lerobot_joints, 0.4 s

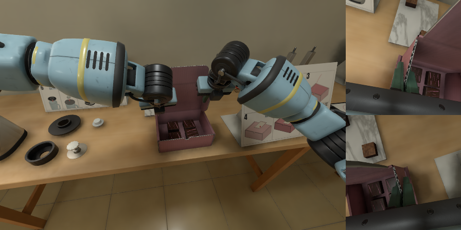R joints 103 26 -60 92 -126 96 50, 635 -130 163, 46 5 -89, 9 -100 -1, 2. L joints 139 15 -113 98 -110 73 100, 602 58 153, 59 11 -80, 20 -98 1, 2. Torso joints 389. Base. Head 0 43. Camera 204 0 478, 73 0 -68, 0 -100 0
{"right_j1.pos": 103.2, "right_j2.pos": 25.7, "right_j3.pos": -60.0, "right_j4.pos": 92.1, "right_j5.pos": -125.6, "right_j6.pos": 95.7, "right_j7.pos": 49.5, "right_grip.pos": 2, "left_j1.pos": 139.3, "left_j2.pos": 15.2, "left_j3.pos": -112.8, "left_j4.pos": 98.1, "left_j5.pos": -110.3, "left_j6.pos": 73.0, "left_j7.pos": 99.8, "left_grip.pos": 2, "t1.pos": 389.3, "forward.pos": 0.0, "left.pos": 0.0, "turn_left.pos": 0.0, "pan.pos": 0.0, "tilt.pos": 42.8}

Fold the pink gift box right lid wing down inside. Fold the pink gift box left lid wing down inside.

{"right_j1.pos": 95.3, "right_j2.pos": 34.0, "right_j3.pos": -62.3, "right_j4.pos": 111.2, "right_j5.pos": -142.3, "right_j6.pos": 87.4, "right_j7.pos": 60.4, "right_grip.pos": 0, "left_j1.pos": 138.4, "left_j2.pos": 12.0, "left_j3.pos": -119.5, "left_j4.pos": 109.7, "left_j5.pos": -132.2, "left_j6.pos": 81.0, "left_j7.pos": 122.0, "left_grip.pos": 0, "t1.pos": 389.2, "forward.pos": 0.1, "left.pos": 0.2, "turn_left.pos": 0.0, "pan.pos": -0.1, "tilt.pos": 42.8}
